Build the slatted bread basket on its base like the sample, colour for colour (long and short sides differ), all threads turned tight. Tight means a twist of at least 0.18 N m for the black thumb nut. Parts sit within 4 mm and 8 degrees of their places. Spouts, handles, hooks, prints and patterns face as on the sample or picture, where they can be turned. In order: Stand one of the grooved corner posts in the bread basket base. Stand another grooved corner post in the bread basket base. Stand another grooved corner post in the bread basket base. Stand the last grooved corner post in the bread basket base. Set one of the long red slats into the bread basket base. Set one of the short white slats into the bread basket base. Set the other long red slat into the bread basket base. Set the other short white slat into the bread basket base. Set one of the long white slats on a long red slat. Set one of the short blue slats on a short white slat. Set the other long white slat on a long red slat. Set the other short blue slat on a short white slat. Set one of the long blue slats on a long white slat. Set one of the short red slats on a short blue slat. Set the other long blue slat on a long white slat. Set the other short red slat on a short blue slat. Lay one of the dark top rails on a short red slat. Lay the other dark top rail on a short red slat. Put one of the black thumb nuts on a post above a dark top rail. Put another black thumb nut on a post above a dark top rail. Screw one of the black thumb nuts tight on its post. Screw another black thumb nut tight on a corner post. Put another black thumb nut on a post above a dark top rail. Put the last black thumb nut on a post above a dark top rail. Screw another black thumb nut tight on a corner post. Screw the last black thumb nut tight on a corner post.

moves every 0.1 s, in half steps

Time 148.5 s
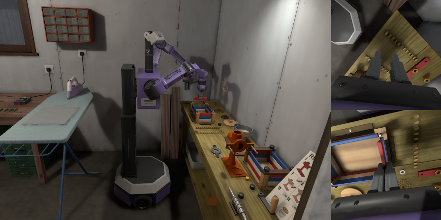C522 R584654704500600500491500600006e542576634 L560651759500600500581500558024e492548762

R500548500
R500550500
R500542500
R500534500
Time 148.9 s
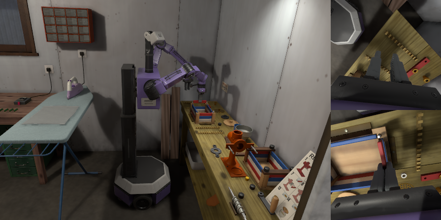C522 R584662704500600500491500600006e543579636 L560651759500600500581500558024e492548762

R500520500
R500510500
hold
hold
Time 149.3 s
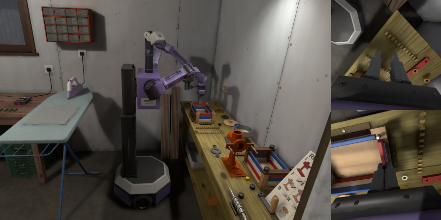C522 R584664704500600500491500600006e544580636 L560651759500600500581500558024e492548762

hold
R500510500
R500522500e508516501
R500530500
R500530500
